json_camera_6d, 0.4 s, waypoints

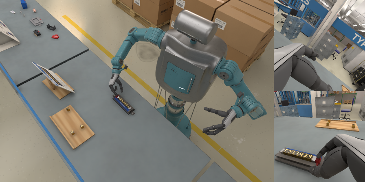R -129 10 1502, 42 86 29, -75 51 -42, 16, tips 16 25 125, 15 69 126, 7 44 74. L 332 136 1005, -95 -4 30, 20 -82 54, 96, tips 15 12 123, 21 -106 124, 4 -106 125. Base. Camera 1251, 3 -61 -79
{"right": {"position": [-0.129, 0.010, 1.502], "rotation": [0.506, 0.039, -0.862, -0.752, 0.508, -0.419], "gripper": 0.016, "thumb": [0.016, 0.025, 0.125], "index": [0.015, 0.069, 0.126], "middle": [0.007, 0.044, 0.074]}, "left": {"position": [0.332, 0.136, 1.005], "rotation": [-0.224, -0.577, -0.785, 0.203, -0.816, 0.541], "gripper": 0.096, "thumb": [0.015, 0.012, 0.123], "index": [0.021, -0.106, 0.124], "middle": [0.004, -0.106, 0.125]}, "base": [0.000, 0.000, 0.000]}

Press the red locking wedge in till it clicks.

{"right": {"position": [-0.130, 0.016, 1.513], "rotation": [0.506, 0.039, -0.862, -0.753, 0.508, -0.418], "gripper": 0.015, "thumb": [0.016, 0.025, 0.125], "index": [0.015, 0.068, 0.126], "middle": [0.006, 0.043, 0.074]}, "left": {"position": [0.332, 0.136, 1.005], "rotation": [-0.224, -0.577, -0.785, 0.203, -0.816, 0.542], "gripper": 0.096, "thumb": [0.015, 0.012, 0.123], "index": [0.021, -0.106, 0.124], "middle": [0.004, -0.106, 0.125]}, "base": [0.000, 0.000, 0.000]}
